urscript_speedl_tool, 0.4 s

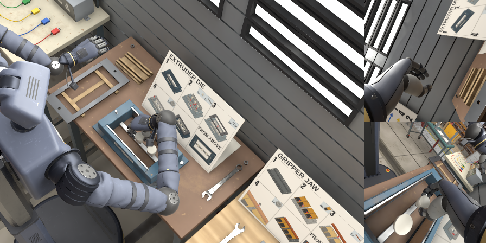R -70 1757 919, 0 100 0, -91 0 41, 31, tips 14 24 124, 24 70 126, 6 70 125, -10 40 63, -21 39 57. L -229 1624 1246, 46 57 67, -74 67 -6, 20, tips 15 -29 124, 21 -64 125, 4 -64 125, -12 -65 121, -28 -66 109. Base. Camera 2677, 5 87 49, 100 -6 0

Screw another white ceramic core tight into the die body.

speedl(in_tool([-0.002, -0.001, 0.001, 0.01, 0.00, 2.08]), a=5) # right
rq_move(213) # right
set_thumb([0.000, 0.003, -0.001]) # right
set_index([0.000, -0.003, -0.001]) # right
set_middle([0.000, 0.000, 0.000]) # right
set_ring([0.000, 0.000, -0.006]) # right
set_little([-0.001, 0.000, -0.007]) # right
speedl(in_tool([0.000, 0.000, 0.000, 0.00, 0.00, 0.00]), a=5) # left
rq_move(202) # left
set_thumb([0.000, 0.000, 0.000]) # left
set_index([0.000, 0.000, 0.000]) # left
set_middle([0.000, 0.000, 0.000]) # left
set_ring([0.000, 0.000, 0.000]) # left
set_little([0.000, 0.000, 0.000]) # left
set_base([0.000, 0.000, 0.000])
